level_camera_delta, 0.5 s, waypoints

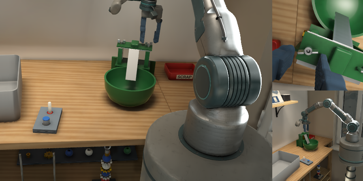R 84 528 1351, -1 100 0, -100 -1 -1, 40. Base. Camera 741, 5 50 86, 100 -9 0

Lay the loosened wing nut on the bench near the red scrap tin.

R505508481500459500485 B500500500
